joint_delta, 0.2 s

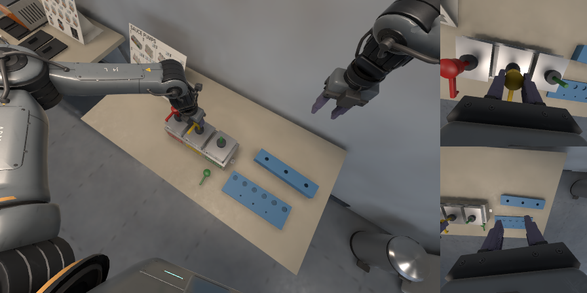R joints 125 20 -126 81 -73 35 -33, 570 -180 459, 1 0 -100, -2 -100 0, 46. L joints 96 42 -115 99 -61 -6 -48, 528 230 236, 17 -5 -98, -25 -97 0, 36. Torso joints 514. Base. Head 19 69. Camera 213 18 871, 35 12 -93, 32 -95 0

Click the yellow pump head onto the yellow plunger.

R501501500501499500500500 L493499499497506495497490 B500500500 E500499
